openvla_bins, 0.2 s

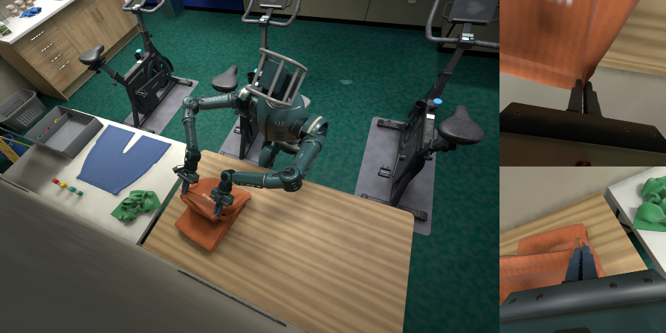R -352 134 1253, -31 90 30, -82 -42 39, 3. L -164 233 1163, -31 90 30, 83 41 -37, 5. Base. Camera 2079, -13 -52 -85

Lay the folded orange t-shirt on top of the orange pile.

125 139 132 127 128 128 2 124 140 131 127 128 128 7 128 128 128
